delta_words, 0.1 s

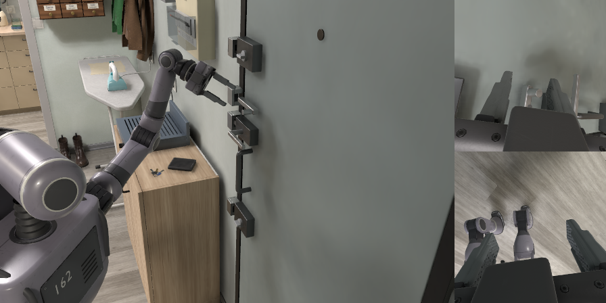R -196 766 438, 0 100 0, -25 0 -97, 94. L 2 435 1207, 84 42 -33, -50 85 -19, 48. Camera 1752, 0 46 89, 100 -1 0

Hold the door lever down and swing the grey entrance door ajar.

R down 20 L down 20
